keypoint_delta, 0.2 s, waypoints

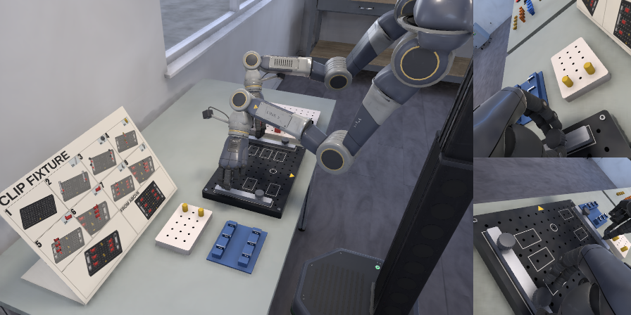R 85 656 1066, 1 100 0, 9 0 -100, 33, tips 15 23 124, 24 70 125, 6 71 125, -10 40 66, -22 39 60. L -19 664 785, -2 100 -4, 24 4 97, 18, tips 15 -30 124, 23 -63 125, 6 -63 125, -10 -43 56, -22 -42 51. Base. Camera 709, 1 59 81, 100 -1 0

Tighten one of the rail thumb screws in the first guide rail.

R500505498500500504501500495t500500500i500500500m500500500r500500500l500500500 L499504498499499488506500517t502479493i498511496m500511496r500500500l500500500 B500500500
